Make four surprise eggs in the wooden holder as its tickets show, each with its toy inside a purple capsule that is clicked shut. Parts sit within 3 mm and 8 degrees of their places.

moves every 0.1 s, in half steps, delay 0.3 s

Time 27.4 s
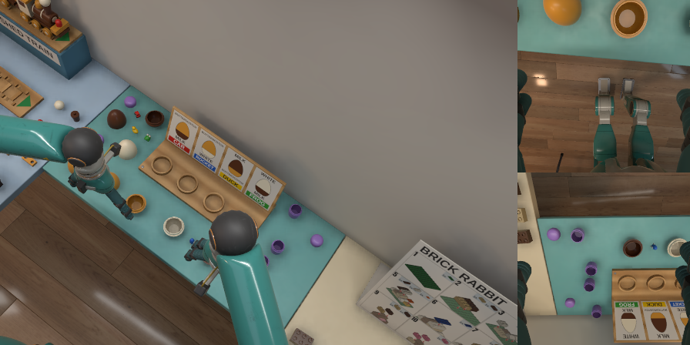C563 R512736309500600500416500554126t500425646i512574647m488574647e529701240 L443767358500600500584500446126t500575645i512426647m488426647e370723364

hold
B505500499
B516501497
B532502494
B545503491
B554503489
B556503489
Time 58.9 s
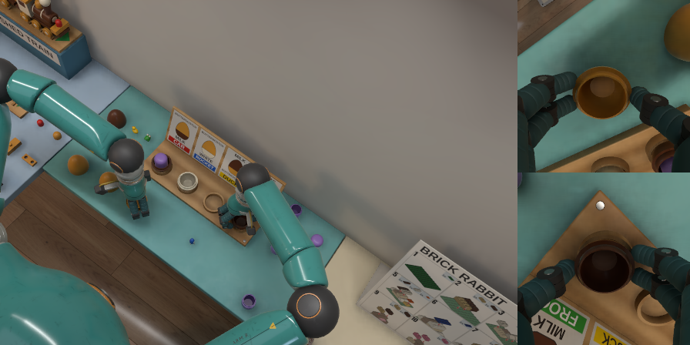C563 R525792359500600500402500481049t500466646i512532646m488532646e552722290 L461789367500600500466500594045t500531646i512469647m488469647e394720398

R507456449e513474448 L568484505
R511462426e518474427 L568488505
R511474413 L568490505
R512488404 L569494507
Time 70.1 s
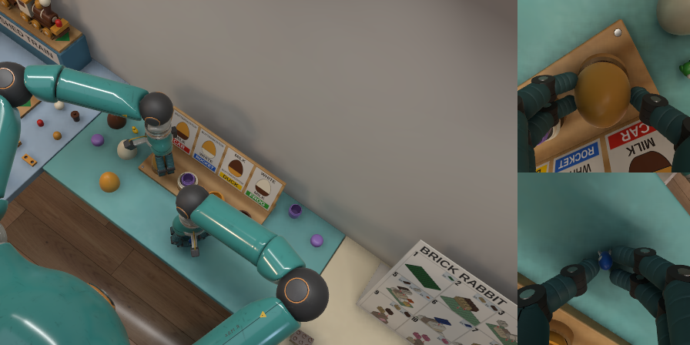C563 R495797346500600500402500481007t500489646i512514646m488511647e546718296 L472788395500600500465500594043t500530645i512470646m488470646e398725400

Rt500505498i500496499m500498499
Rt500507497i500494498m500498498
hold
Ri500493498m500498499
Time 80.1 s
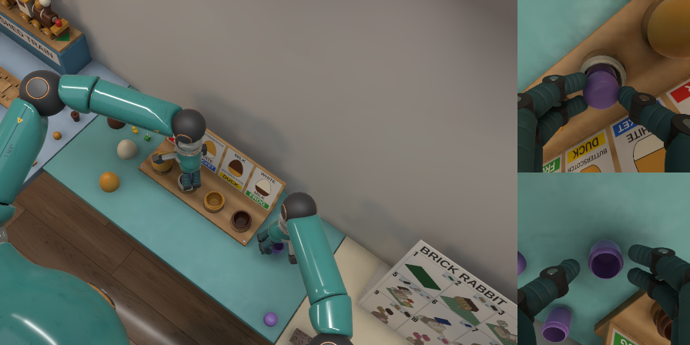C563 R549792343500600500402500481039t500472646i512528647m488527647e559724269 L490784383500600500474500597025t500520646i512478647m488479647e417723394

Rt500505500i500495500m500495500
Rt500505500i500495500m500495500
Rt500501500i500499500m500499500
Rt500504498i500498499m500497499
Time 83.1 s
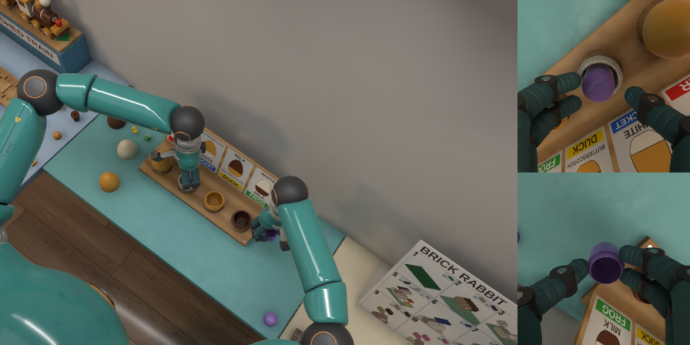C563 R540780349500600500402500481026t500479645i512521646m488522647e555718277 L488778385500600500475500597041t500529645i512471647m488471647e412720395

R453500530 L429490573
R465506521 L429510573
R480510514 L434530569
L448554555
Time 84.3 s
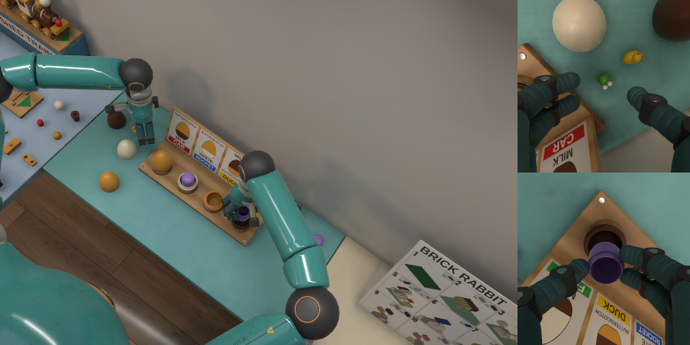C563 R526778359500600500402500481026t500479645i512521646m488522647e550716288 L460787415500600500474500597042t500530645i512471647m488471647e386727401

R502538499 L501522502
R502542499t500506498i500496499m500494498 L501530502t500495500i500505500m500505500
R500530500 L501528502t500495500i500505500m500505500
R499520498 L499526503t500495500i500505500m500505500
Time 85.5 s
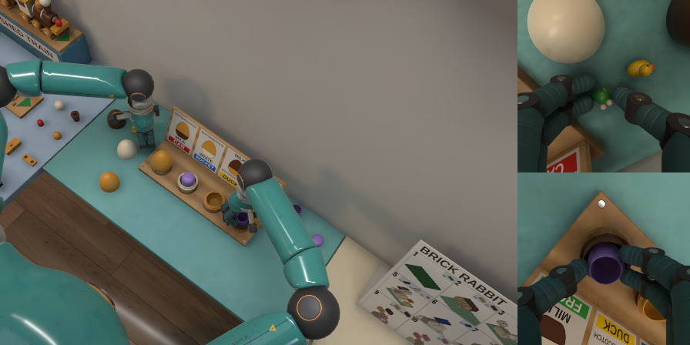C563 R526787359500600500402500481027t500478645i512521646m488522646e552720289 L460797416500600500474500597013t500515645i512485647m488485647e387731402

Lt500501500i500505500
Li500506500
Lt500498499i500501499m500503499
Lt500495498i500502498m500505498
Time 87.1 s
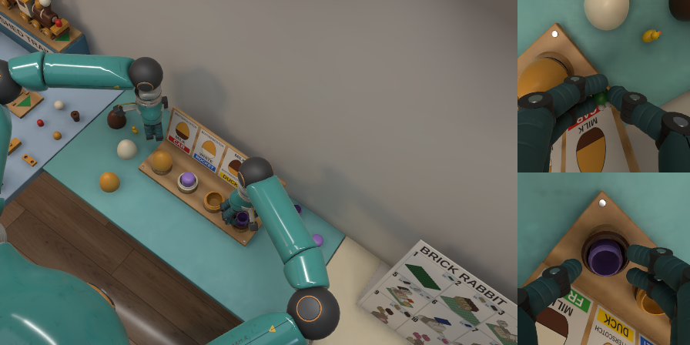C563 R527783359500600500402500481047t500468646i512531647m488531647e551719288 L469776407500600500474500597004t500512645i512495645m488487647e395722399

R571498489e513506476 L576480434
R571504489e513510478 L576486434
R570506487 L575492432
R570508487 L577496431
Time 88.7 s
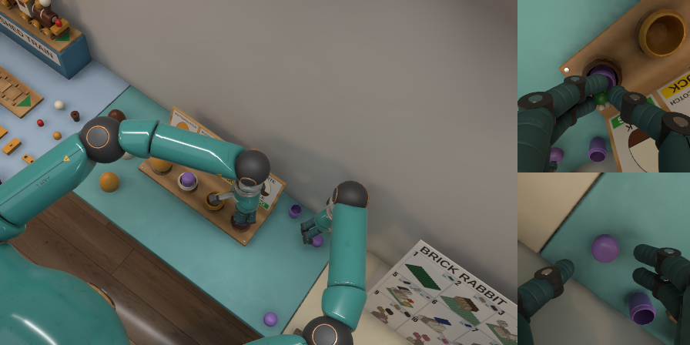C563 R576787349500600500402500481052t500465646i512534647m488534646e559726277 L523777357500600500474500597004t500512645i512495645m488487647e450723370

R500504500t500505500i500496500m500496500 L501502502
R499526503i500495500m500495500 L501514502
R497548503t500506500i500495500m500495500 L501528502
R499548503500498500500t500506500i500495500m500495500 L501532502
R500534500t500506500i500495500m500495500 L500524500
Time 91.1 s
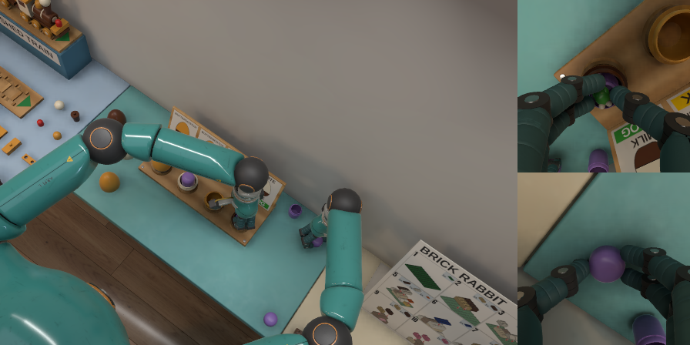C563 R576797350500600500402500480026t500480645i512522647m488523646e560731277 L524784357500600500474500597010t500515645i512493645m488484647e450726371

hold
R500500500t500507498i500494499m500494499 Lt500504500i500495500m500497499
R500492500t500509497i500493498m500493498 L498488501t500512500i500487500m500489499
R498482501 L492476503t500520500i500480500m500481500
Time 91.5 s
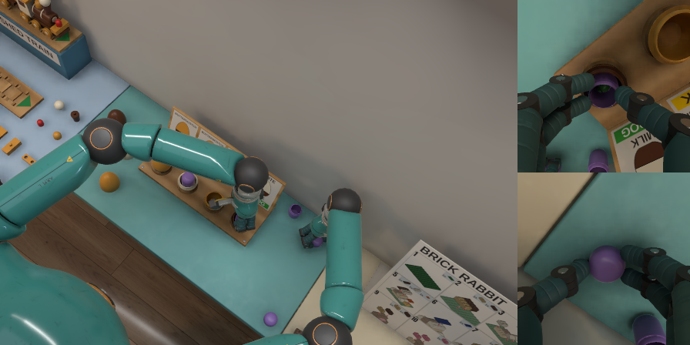C563 R576797350500600500402500480026t500480645i512522647m488523646e560731277 L524784357500600500474500597019t500518645i512483646m488482647e450726371

R490468502500502500500e494478500 L469468509t500521500i500479500m500479500
R478460504500506500500 L442468515i500485500
R462458506500512500500 L419476523
R450464508500518500500 L408488528
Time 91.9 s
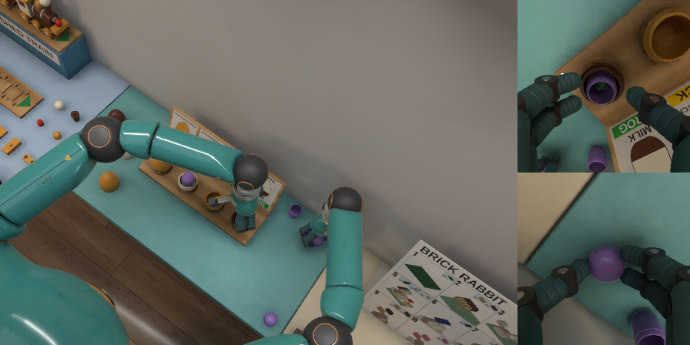C563 R575794350500600500402500481025t500480645i512522646m488522646e559728277 L521780358500600500474500597053t500536646i512466646m488466647e447723373

R446470509500522500500 L404496529e411476554
R442476511500526500500 L403500527e411482548
R440478510498526501500 L403502527
R440480510498528501500 L402504528
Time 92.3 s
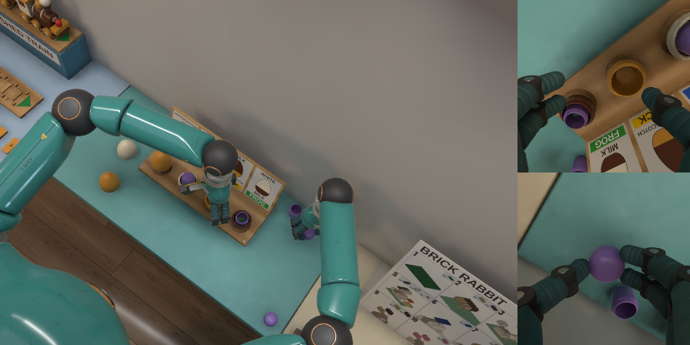C563 R565786352500600500400500493025t500480645i512522646m488522646e558724277 L502777364501600500474500597068t500543646i512458646m488458646e430718385

R440482510500528500500 L403504527
R438484510500528500500 L405504526
R438486510501528502500 L405506526
R438486510501528502500e485478516 L403508527
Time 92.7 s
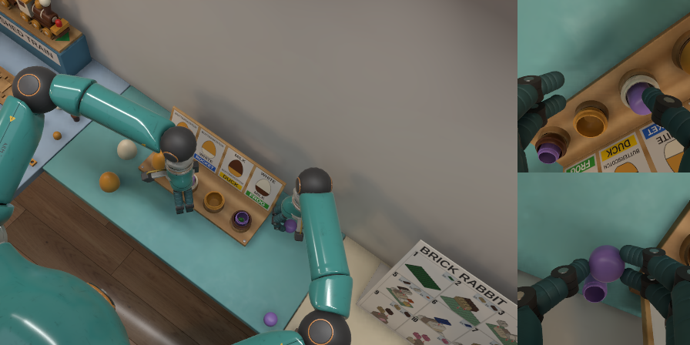C563 R552781354500600500401500513025t500480645i512522646m488522646e556720279 L481777370501600500474500597068t500543646i512458646m488458646e410717394

R440488510500526500500 L403510527
R438492510498526501500 L403512527
R440498510498524501500 L409514525
R446502509500520500500 L417516524e410510488
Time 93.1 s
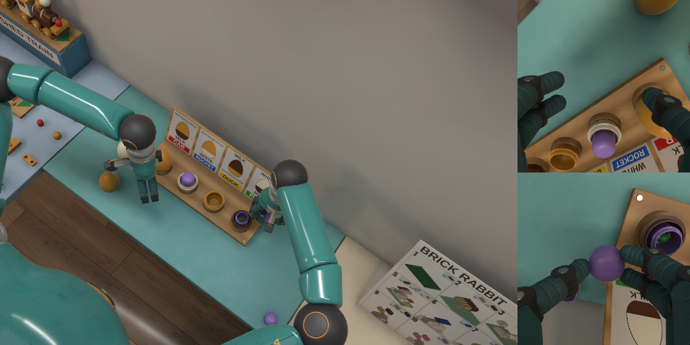C563 R539778356500600500406500533025t500480645i512522646m488522646e553716282 L460779376501600500474500597068t500543646i512458646m488458646e389718398

R459506504500514500500 L439514518e431504487
R474508503501508502500 L461510510
R488504502501504502500 L482506504
L494504502
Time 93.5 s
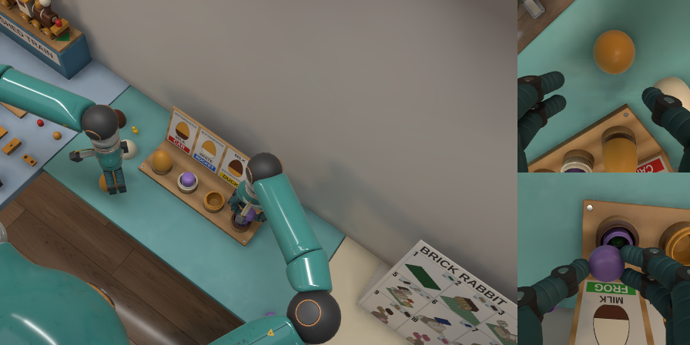C563 R527779358500600500412500547025t500480645i512522646m488522646e550715287 L443782381501600500474500597068t500543646i512458646m488458646e370721396

hold
hold
R502514499 L498538501t500496500i500504500m500504500
R503526501 L494572502t500495500i500505500m500505500
R503528501e500504504 L496570501t500495500i500505500m500505500
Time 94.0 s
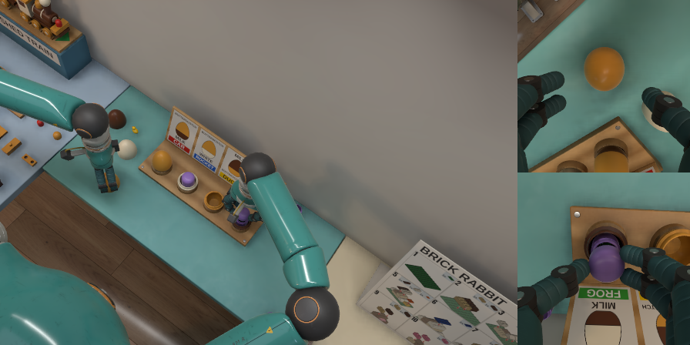C563 R526779358500600500413500549025t500480645i512522646m488522646e550715287 L441783381500600500475500597068t500543646i512458646m488458646e367721396

R501520502 L498544501t500495500i500505500m500505500
R497512499 L499520498t500495500i500505500m500505500
R499508498 Lt500495500i500505500m500505500
Lt500495500i500505500m500505500
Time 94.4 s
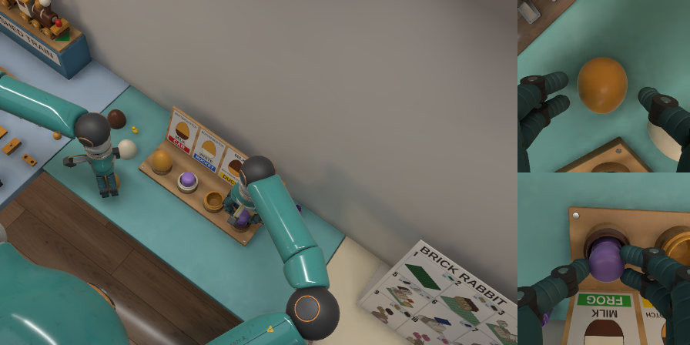C563 R526784358499600500413500549025t500480645i512522646m488522646e550716288 L440795382500600500474500597059t500539646i512462646m488462646e368726397

Lt500495500i500505500m500505500
Lt500495500i500505500m500505500
R500502500 Lt500498500i500505500m500505500
Lt500497499i500501500m500501500
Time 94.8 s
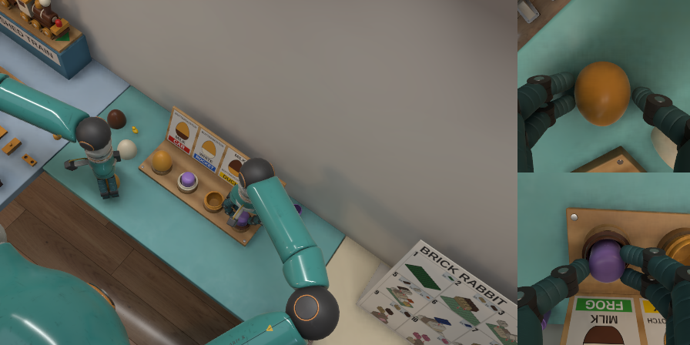C563 R526785358499600500413500548025t500480645i512522646m488522646e550716288 L440797382500600500474500597048t500533646i512468647m488468646e368726398

Lt500494498i500503499m500503499
R500504500t500511496i500491497m500491497 Lt500490498i500505499m500505499
R500510500t500518493i500485495m500486495 Li500506499m500506499
R500518500t500523490i500482494m500482494 Lt500491498i500507498m500507498
R500522500i500482494 Li500508498m500508498
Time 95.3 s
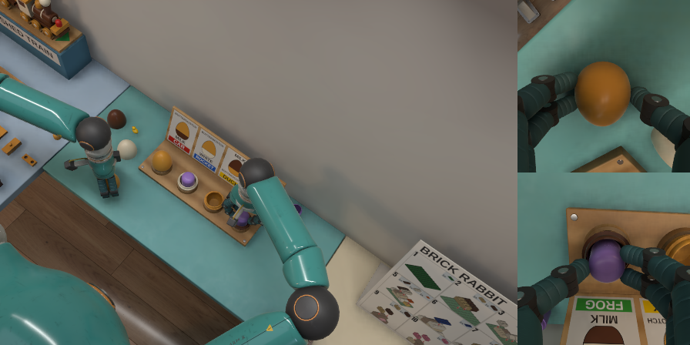C563 R526785358499600500413500549025t500480645i512522646m488522646e550716288 L440797382500600500474500597044t500531645i512470647m488470647e368726398

R500524500
R500524500t500523490 Li500507499m500507499
R502522499
R501512497497500499500
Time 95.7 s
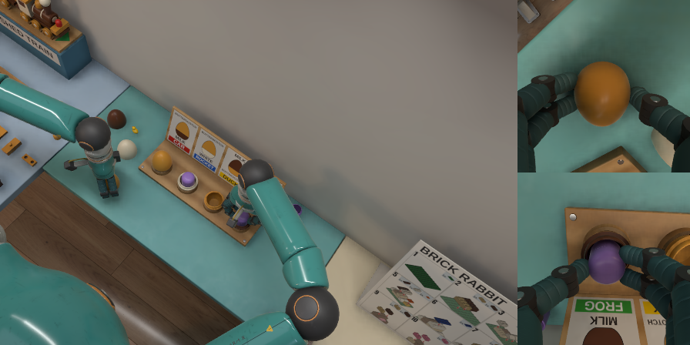C563 R526786358500600501413499548024t500480645i512521646m488521646e550717288 L440797381500600500474500597043t500530645i512470646m488470646e368726398

R501500497
R501500497
hold
L500500500
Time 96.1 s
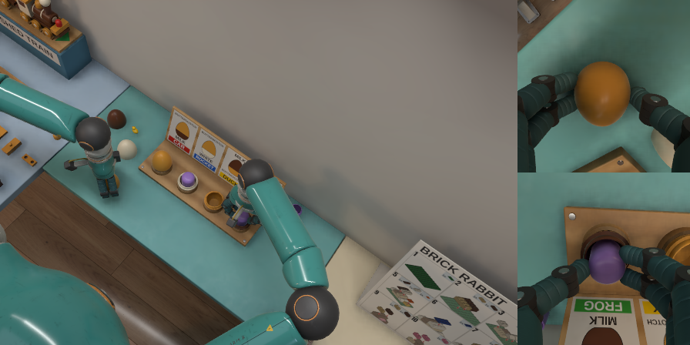C563 R526786358500600500412500548024t500481645i512521646m488521646e550717288 L440797382500600500474500597043t500530645i512470646m488470646e368726398

hold
Rt500517493i500487496m500486496 L500500500
R500502500t500506498i500495499m500495499 L500492500
Rt500499500i500501500m500501500 L503480501
R500500500t500498500i500502500m500502500 L515462501
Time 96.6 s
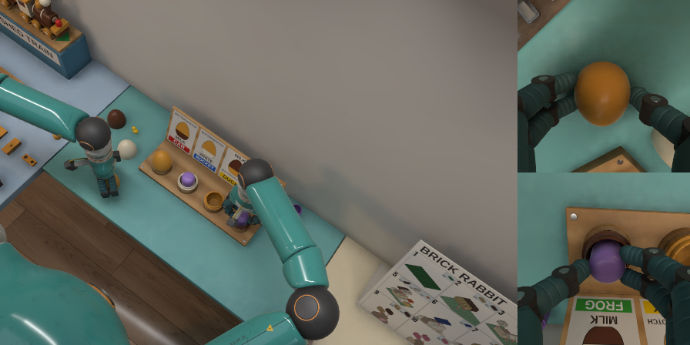C563 R526786358500600500412500548024t500481645i512521646m488522646e550717288 L440797382500600500474500597043t500530645i512470647m488470646e368726398

R500496500t500497500i500503500m500503500 L530452502
R502488499t500496500i500504500m500504500 L548450502
R506476500t500486500i500512500m500512500 L558456502e557478505
R525462497502506499500t500479500i500519500m500519500 L566462501e565474502
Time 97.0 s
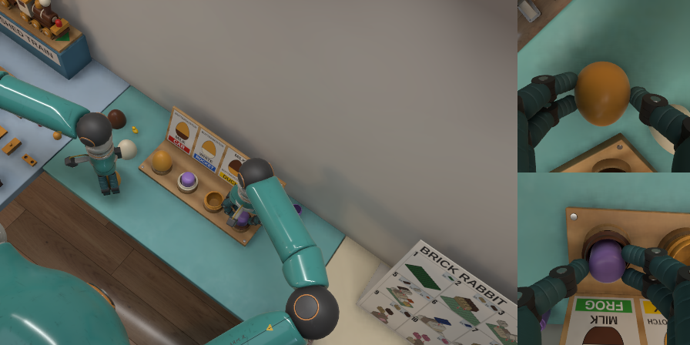C563 R526785358500600500413500548029t500478645i512524646m488524646e550717288 L443790382500600500474500597043t500530645i512470647m488470646e370724397

R545454494502512499500t500474500i500525500m500525500 L569466502e566480501
R565466485504522499500t500473500i500527500m500528500 L571468502
R576484476505530496500i500518500m500518500 L571470502
R584502473504536494500e518502455 L573474501
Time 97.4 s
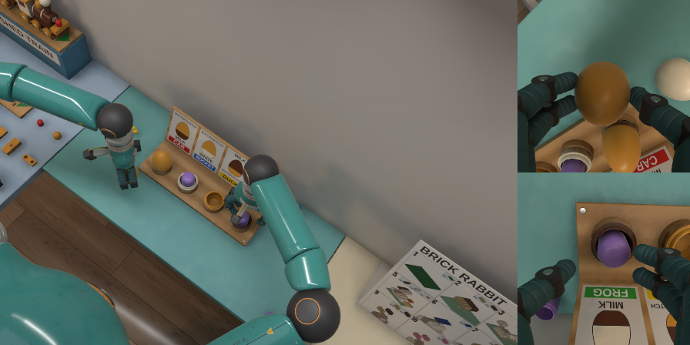C563 R531778358500600501415500552067t500458646i512542647m488542647e551715285 L457781382500600500474500597043t500530645i512470647m488470646e384719398

R586512479504536494500e514504463 L573476503
R586518490504536494500e511510479 L573482503
R584522503503534497500t500499500e509516495 L573488503
R575522524501526497500e501518521 L571502502
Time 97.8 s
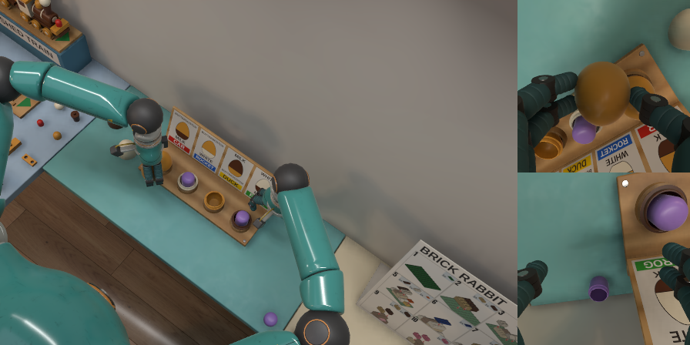C563 R548777353504600504430500571102t500440646i512559647m488559647e554715276 L472775382500600500474500597043t500530645i512470647m488470646e399717397

R558522541501518497500e494518543 L563516502
R530516542e490512542 L541524502
R509510531 L520522501
R499504515 L504514500
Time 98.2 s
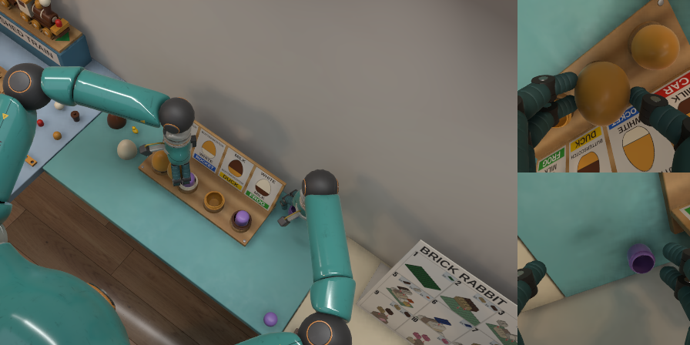C563 R564782357506600504446500584104t500439645i512559647m488559647e555719280 L487775382500600500475500597043t500530645i512470647m488470646e414718394

hold
hold
L500500500
R500504500 L500504500
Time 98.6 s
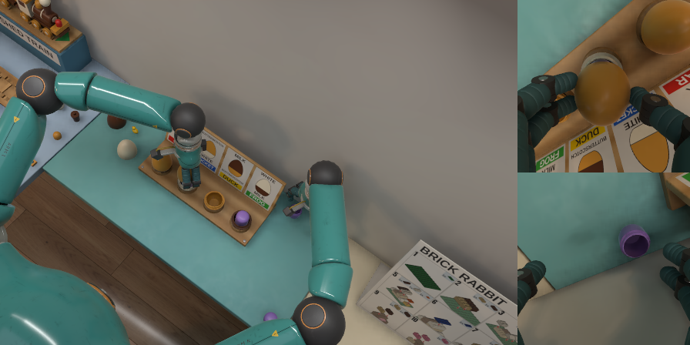C563 R566783361507600504446500584104t500439645i512559647m488559647e554720284 L490778382500600500474500597043t500530645i512470647m488470646e416720393

R497522499 L502522499
R497542497 L502542499
R499548498i500501500 L502546499
R500546500 L502536499
R498536501 L502524499
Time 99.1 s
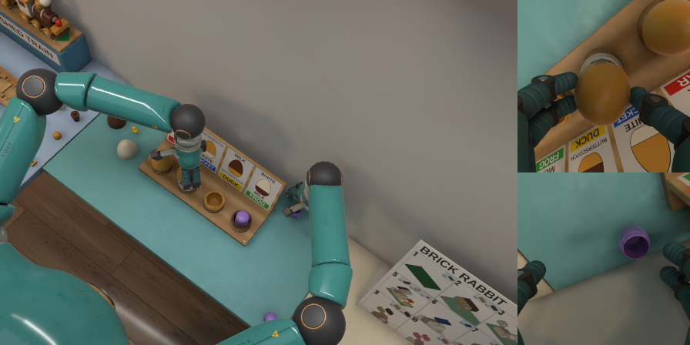C563 R565786361507600504446500584104t500439645i512559647m488559647e554722284 L490781382500600500474500597043t500530645i512470647m488470646e416722394

R497528499 L500516500
R500518500
R500512500
L500506500
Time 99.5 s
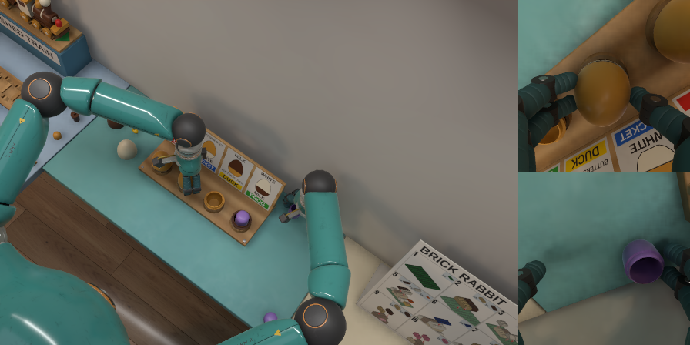C563 R565795360507600504446500584104t500439645i512560647m488559647e555725284 L490788382500600500474500597043t500530645i512470646m488470646e417724395

hold
R502500499
R505500496
R507500491
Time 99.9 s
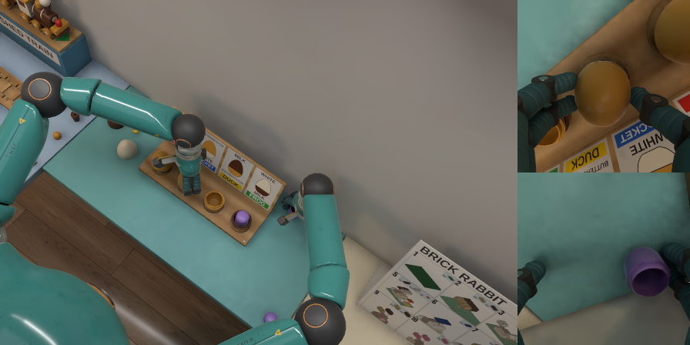C563 R565797360507600504446500584104t500439645i512560647m488559647e556726284 L490788382500600500474500597043t500530645i512470646m488470646e417724395

R508500486
R511500483e503492486
R511500483
R511500483
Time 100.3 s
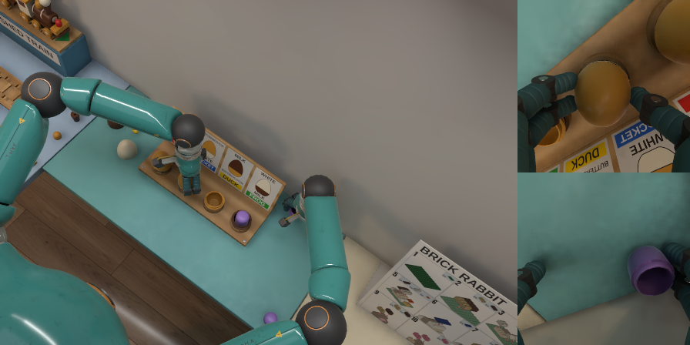C563 R566797359507600504446500584104t500439645i512560647m488559647e556726283 L490788382500600500474500597043t500530645i512470646m488470646e417724395

R513500483
R512500485
R508500488
R507500491
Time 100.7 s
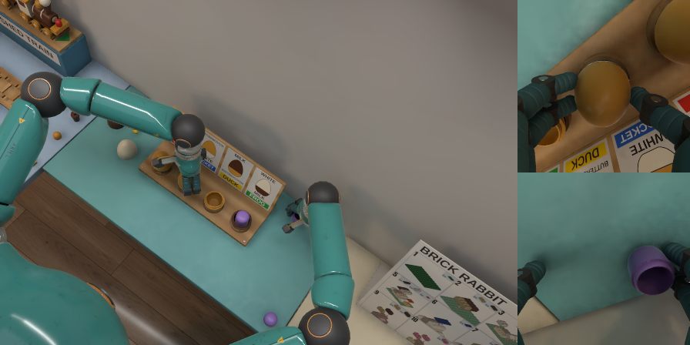C563 R569797355507600504446500584104t500439645i512560647m488559647e557725279 L490788382500600500474500597043t500530645i512470646m488470646e417724395

R504500494
hold
R500498504
R498486507
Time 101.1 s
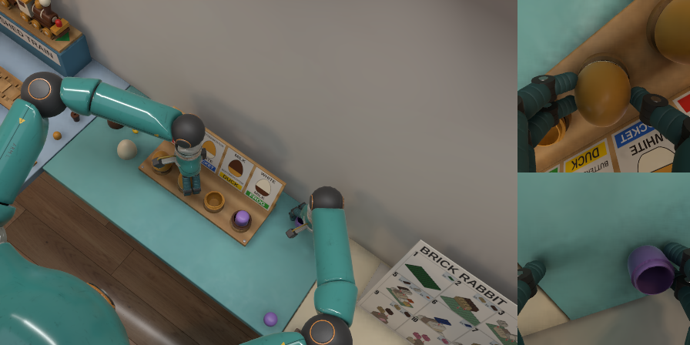C563 R570797353507600504446500584104t500439645i512560647m488559647e558725277 L490788382500600500474500597043t500530645i512470646m488470646e417724395

R496474506
R497464503
R501458502
R502462499
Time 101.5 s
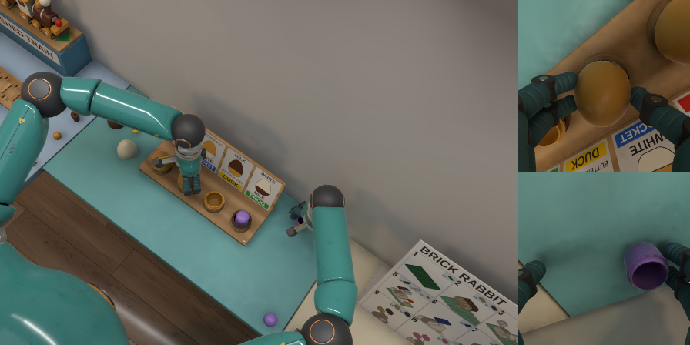C563 R570795353507600505446500584104t500439645i512560647m488559647e558724277 L490788382500600500474500597043t500530645i512470646m488470646e417724395

R502474499
R500486500
hold
hold
